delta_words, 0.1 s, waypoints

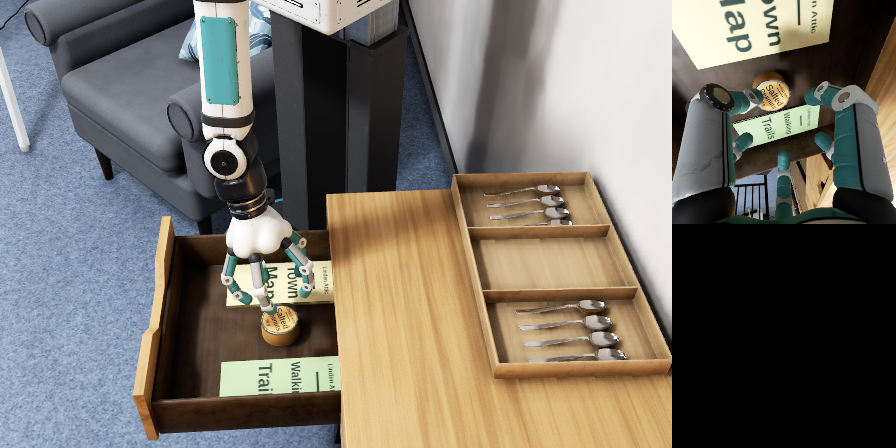R -98 891 790, 23 95 -22, 48 -31 -82, 85, tips 0 -51 147, 48 -16 146, 30 41 147, -30 41 147, -48 -16 146. Camera 1008, 0 69 73, 100 0 0

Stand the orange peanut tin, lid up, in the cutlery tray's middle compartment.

R left 2 down 27 tipaway 0 open 1t500500500i500500500m499499500r500500500l500499500
